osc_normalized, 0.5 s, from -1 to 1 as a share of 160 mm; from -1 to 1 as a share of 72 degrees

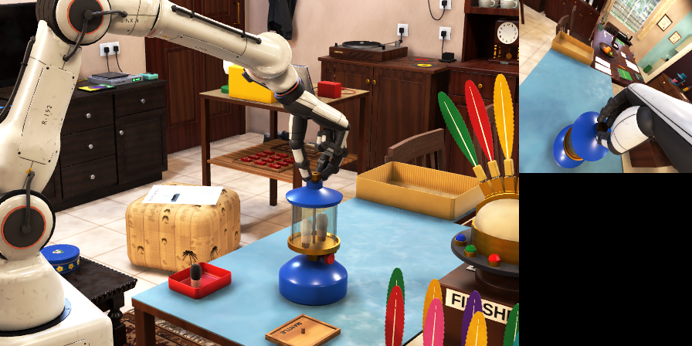R 726 4 1068, -1 1 -100, 99 -15 -1, 16, tips 20 47 176, 35 85 178, 9 84 177, -14 60 80, -31 59 72. Camera -313 -1223 1549, 56 78 -29, 81 -59 0

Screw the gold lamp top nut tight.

[-0.001, -0.001, 0.000, -0.005, -0.005, -0.487, 0.98, 0.000, 0.000, 0.000, 0.000, 0.000, 0.000, 0.000, 0.000, 0.000, 0.000, 0.000, 0.000, 0.000, 0.000, 0.000]
